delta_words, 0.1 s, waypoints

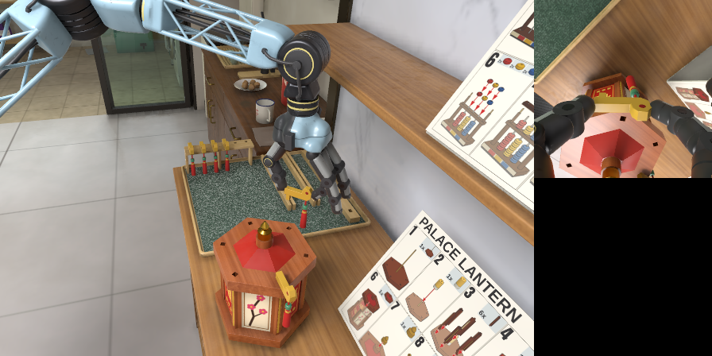R 87 491 687, 4 100 -4, 89 -6 -46, 57, tips 0 -42 176, 30 95 176, 0 38 177, -30 95 176. Base. Camera 1533, 2 57 82, 100 -3 0

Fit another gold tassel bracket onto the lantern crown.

R right 29 up 14 near 87 ccw 10 close 15t500531491i500500500m500457484r500500500 B500500500
